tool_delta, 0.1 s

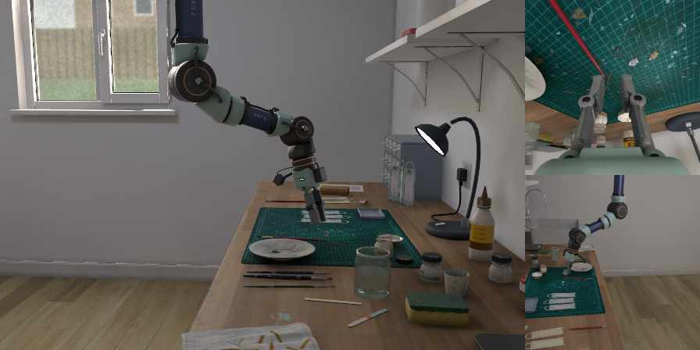R 146 317 1307, 25 96 -13, 54 -3 84, 22. Base. Camera 377, 0 15 99, 100 0 0

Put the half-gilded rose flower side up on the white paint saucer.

R501543511503510508500 B500500500
